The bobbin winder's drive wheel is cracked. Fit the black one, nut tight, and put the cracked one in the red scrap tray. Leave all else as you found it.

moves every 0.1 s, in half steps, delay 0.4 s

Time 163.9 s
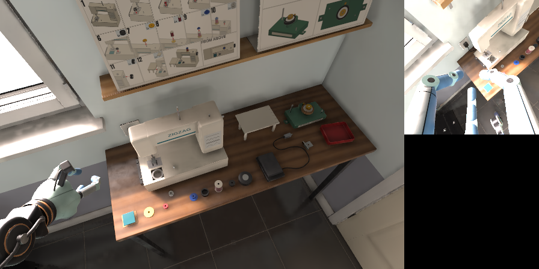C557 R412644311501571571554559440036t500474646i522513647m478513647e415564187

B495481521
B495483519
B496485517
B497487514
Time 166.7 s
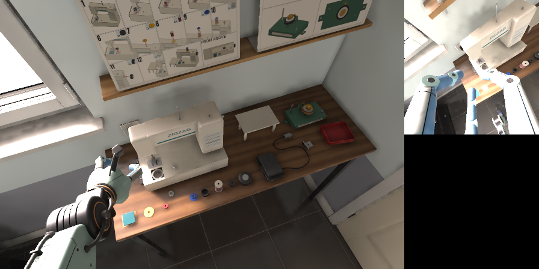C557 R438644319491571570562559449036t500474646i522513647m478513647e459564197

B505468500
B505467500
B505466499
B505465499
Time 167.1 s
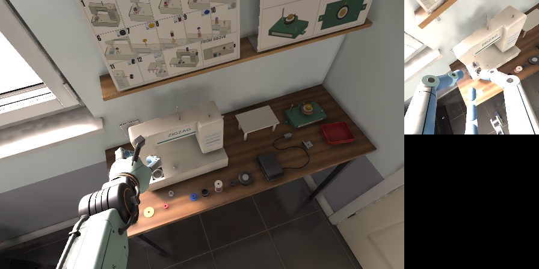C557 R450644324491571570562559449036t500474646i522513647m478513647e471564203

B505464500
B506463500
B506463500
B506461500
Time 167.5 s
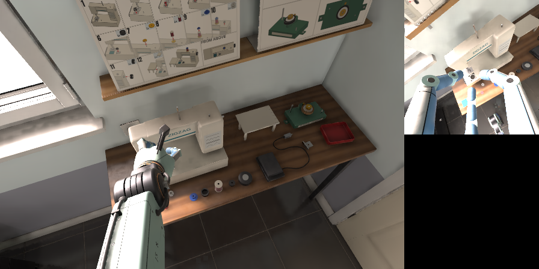C557 R463644331491571570562559449036t500474646i522513647m478513647e484564209

B506461500
B506461500
B506461500
B506460500
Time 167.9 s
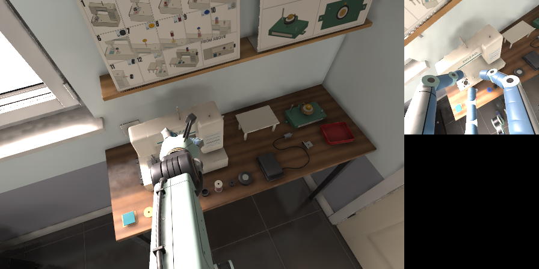C557 R478644338491571570562559449036t500474646i522513647m478513647e499564217

B506459500
B506459500
B506458500
B506459499
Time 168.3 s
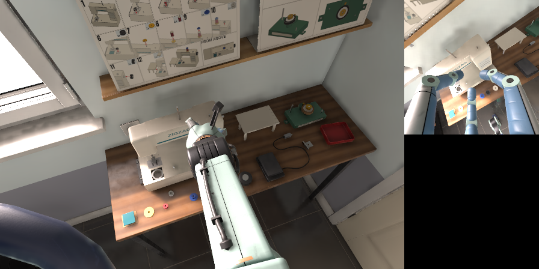C557 R494644346491571570562559449036t500474646i522513647m478513647e515564224

B506459499
B506459500
B506459500
B506460500
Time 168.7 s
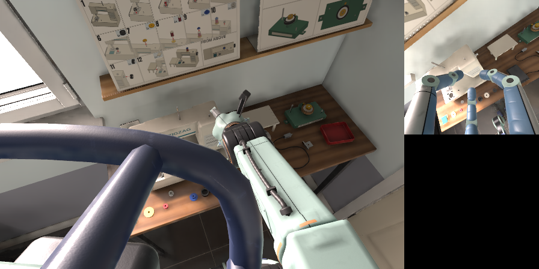C557 R510644354491571570562559449036t500474646i522513647m478513647e531564232

B506460500
B506460500
B506461500
B505461500
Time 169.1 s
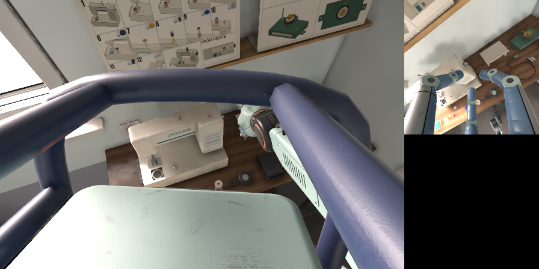C557 R527644362491571570562559449036t500474646i522513647m478513647e547564240

B505462500
B505463500
B506464500
B506465500
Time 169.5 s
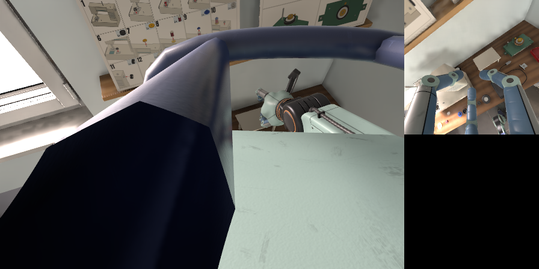C557 R542644369491571570562559449036t500474646i522513647m478513647e563564247

B505466499
B504467499
B505468500
B505469500
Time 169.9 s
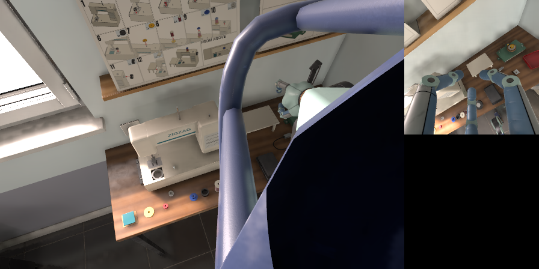C557 R556644376491571570562559449036t500474646i522513647m478513647e577564255

B505470500
B504471500
B504473500
B504474500
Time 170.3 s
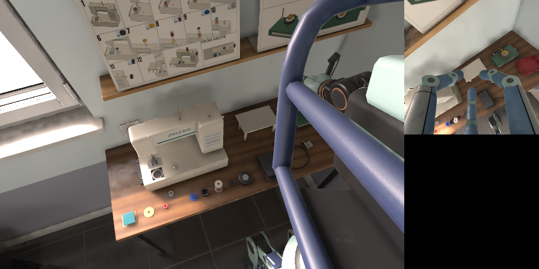C557 R569644382491571570562559449036t500474646i522513647m478513647e590564261

B503476500
B503477500
B503479500
B503481500
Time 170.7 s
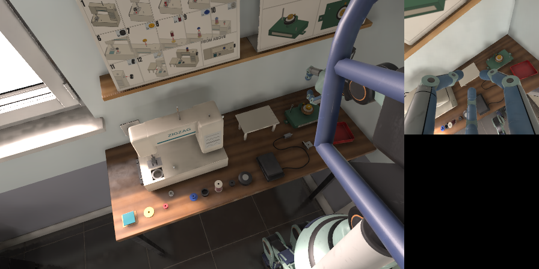C557 R580644388491571570562559449036t500474646i522513647m478513647e601564266

B503482500
B503484500
B502486500
B502487500
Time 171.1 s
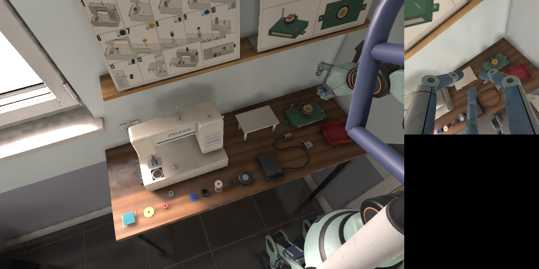C557 R589644392491571570562559449036t500474646i522513647m478513647e609564270

B501489500
B501491500
B501493500
B501495500
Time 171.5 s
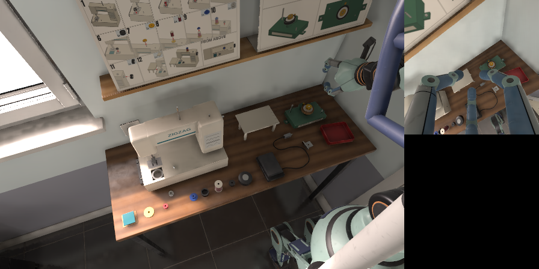C557 R595644395491571570562559449036t500474646i522513647m478513647e615564273

B501497500
hold
hold
hold
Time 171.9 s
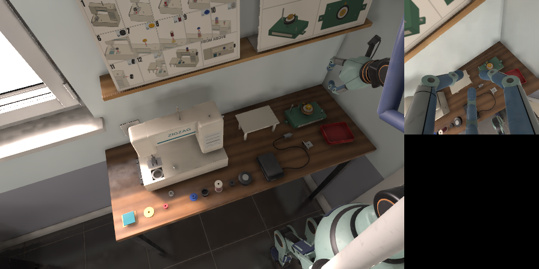C557 R598644396491571570562559449036t500474646i522513647m478513647e618564274

R505522507494502499500
R510548516487506500500
R515576529478510500500
R520596536471514500500
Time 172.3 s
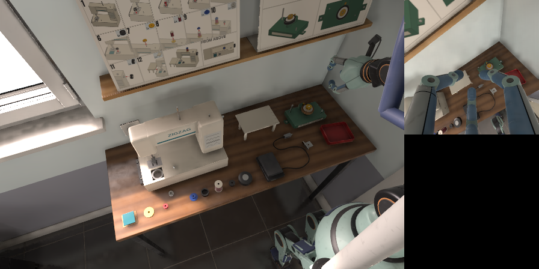C557 R598644396491571570562559449036t500474646i522513647m478513647e618564274

R522606537470516499500
R524608538469518500500
R524608538468518502500
R523610540466520501500
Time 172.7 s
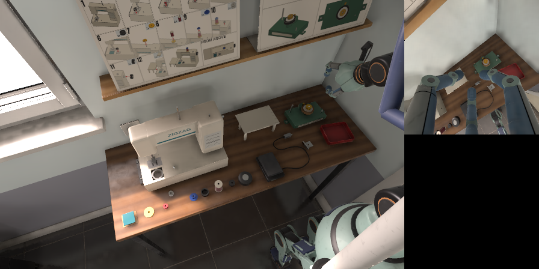C557 R601660401495581559558550436036t500474646i522513647m478513647e614562292

R519606543466520501500
R517606548468522502500
R512604554471522504500
R510602558471522504500
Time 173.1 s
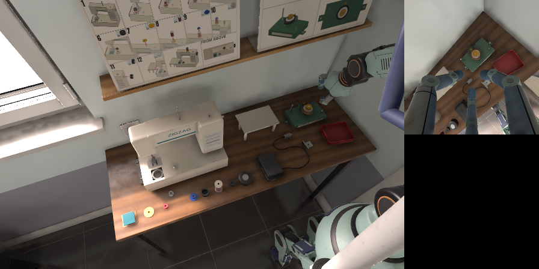C557 R606684409501593537548532418036t500474646i522513647m478513647e611567321

R505590558475520506500
R501578554480518506500
R499556539485514504500
R500536527491510505500
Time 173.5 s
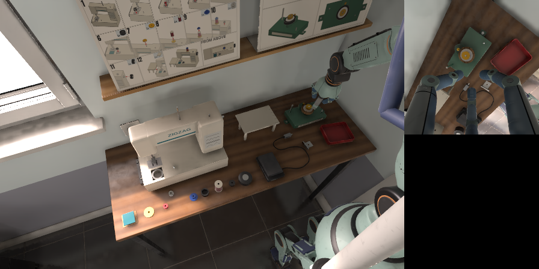C557 R609707420503599513533512406036t500474646i522513647m478513647e609583350

R500516513496506503500
hold
hold
hold
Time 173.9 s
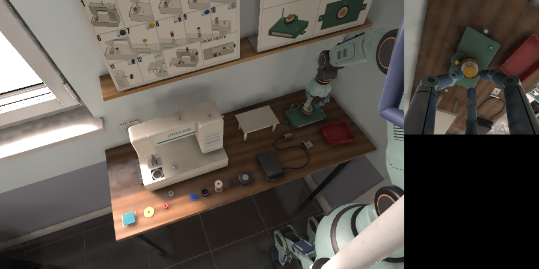C557 R609720429500600500522500402036t500474646i522513647m478513647e610598365

hold
hold
hold
R500508500500488500500
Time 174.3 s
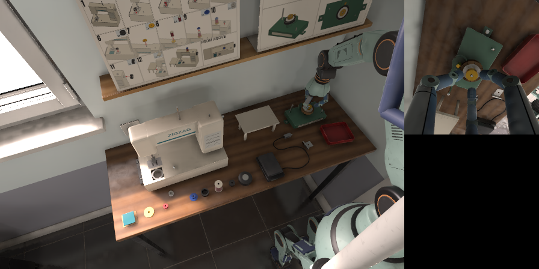C557 R609721429500600500521500402036t500474646i522513647m478513647e610598365

R502514501500478500500
R502518501500470500500
R502520501500468500500t500506500i495497500m505497500
R502516501500472500500t500502500i498499500m501499500
R502512501500480500500t500504499i494497498m506496498
R500506500t500505500i496498500m504497500
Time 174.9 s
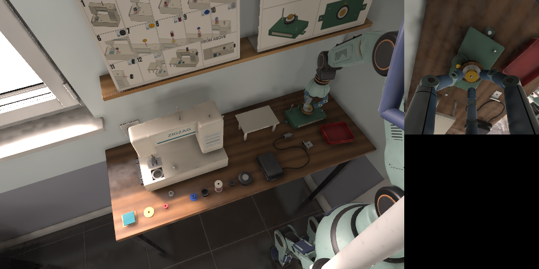C557 R609723429500600500531500405036t500474646i522513647m478513647e610600366

Rt500504500
Rt500504501i497498501m498501501
Rt500501500i499499500m501499500
Rt500504498i495497497m506497497
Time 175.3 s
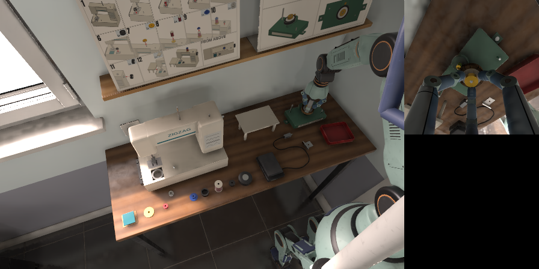C557 R610726429500600500548500412027t500478646i518511646m481511646e610602368

Rt500506497i493496496m509495496
R500502500500496500500i493496496
R500500500500480500500t500510495i488493493m512493494
R500500500500462500500t500512494i485491492m515491492
R500500500500452500500m515492492
R500498500500450500500i487489492m516493492
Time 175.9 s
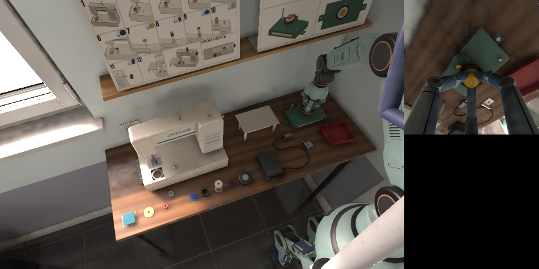C557 R609726429500600500548500413022t500481646i516509646m483510646e610602368

R498498499500448500500t500513494i487487491m519493491
R498500499500448500500t500515493i487484490m522494489
R499500497500448500500t500517491i486481488m524494487
R499498497500448500500i487478488m525496488
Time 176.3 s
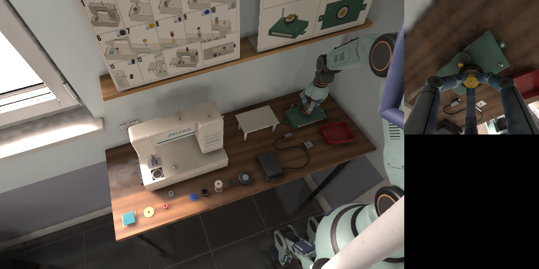C557 R610726429500600500571500430020t500482646i513511645m482507646e610602368

R499498497500444500500i488477488
R499498497500438500500i488477488m525497488
R500498500500428500500
R499500502500418500500t500515492i484483488m517493490
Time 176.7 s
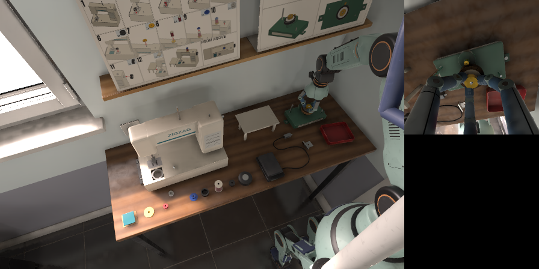C557 R610726429500600500592500461020t500482646i511514645m482505646e610602368

R498500504500408500500t500517491i480484486m517490489
R498500504500400500500m516489490
R499500502500396500500
R497498501500396500500
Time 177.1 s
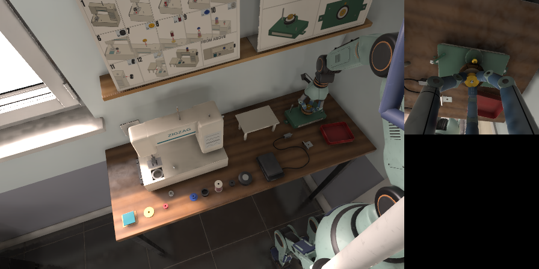C557 R610726429500600500600500509019t500482646i517508646m488511645e610601367

R497498501500394500500
R497500501500396500500
R497500501500396500500
R498498499500396500500
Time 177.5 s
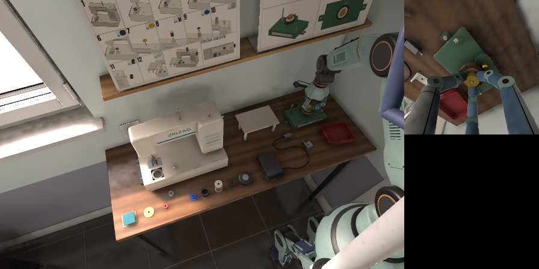C557 R610726429500600500567500574019t500482646i517509646m487510645e610601367

R496500498500396500500i480483486m516489490
R496500498498398499500
R497498496498396499500
R499500497500394500500
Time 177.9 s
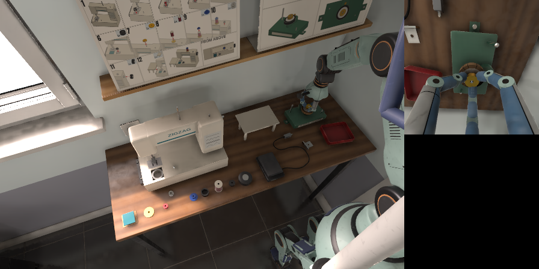C557 R610726429500600501495499600019t500482646i517509646m487510645e610601367

R499500497500394500500
R500498496500398500500
R500500496500398500500
R500500496500396500500
